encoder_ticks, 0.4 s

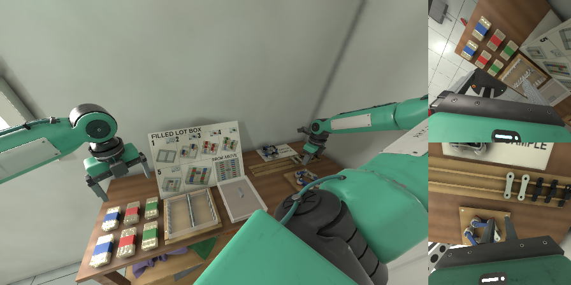R joints 41 122 -83 94 116 -55 -27, 187 -793 73, 0 0 -100, -15 -99 0, 23. L joints 99 11 -84 98 99 -96 88, 497 -64 235, 0 0 -100, 0 -100 0, 110. Torso joints 540. Base. Camera 117 -63 588, 59 -56 -58, -69 -73 0
2513,3437,1108,3114,3373,1423,1746,23,3170,2169,1091,3159,3179,954,3049,110,540,0,0,2048

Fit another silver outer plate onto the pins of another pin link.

2468,3328,1184,2974,3379,1386,1925,23,3170,2170,1091,3162,3179,954,3050,110,540,0,0,2048
